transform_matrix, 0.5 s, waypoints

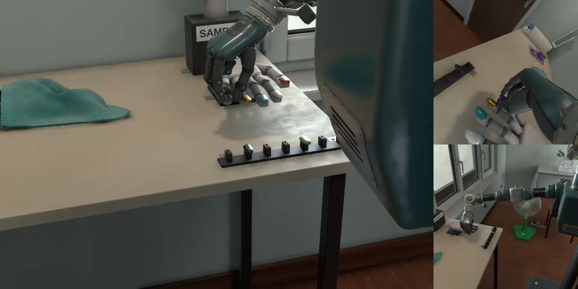R 635 98 69, -1 12 -99, -28 95 12, 2, tips 19 34 124, 19 57 125, 5 44 115, -9 33 67, -20 34 60. Base. Camera -444 300 534, 88 -15 -46, -17 -98 -2
matrix: -0.960 -0.280 -0.012 0.635 -0.279 0.953 0.118 0.098 -0.022 0.116 -0.993 0.069; gripper: 0.002; thumb: 0.019 0.034 0.124; index: 0.019 0.057 0.125; middle: 0.005 0.044 0.115; ring: -0.009 0.033 0.067; little: -0.020 0.034 0.060
base: 0.000 0.000 0.000

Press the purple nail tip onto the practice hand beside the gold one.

matrix: -0.959 -0.284 -0.014 0.635 -0.284 0.952 0.112 0.100 -0.019 0.112 -0.994 0.067; gripper: 0.035; thumb: 0.010 0.005 0.125; middle: 0.001 0.055 0.124; little: -0.019 0.035 0.061
base: 0.000 0.000 0.002
